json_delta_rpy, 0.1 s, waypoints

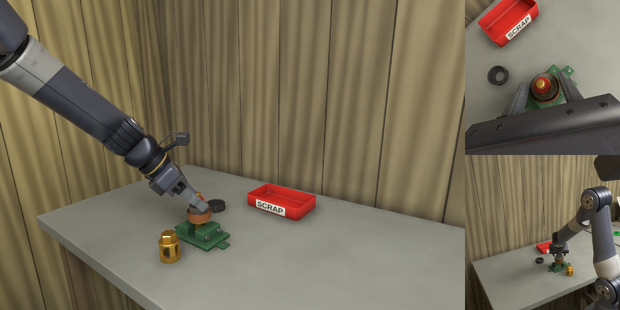R 487 -164 95, 43 -49 -76, -75 -66 1, 55. Base. Camera -58 -477 374, 89 37 -27, 37 -93 -3

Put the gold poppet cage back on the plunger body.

{"arm": {"position": {"x": -0.9, "y": 0.2, "z": 19.6}, "rotation": {"roll": 0.0, "pitch": -0.1, "yaw": -0.1}}, "base": {"forward": 0.1, "left": -0.1, "turn_left": 0.0}}
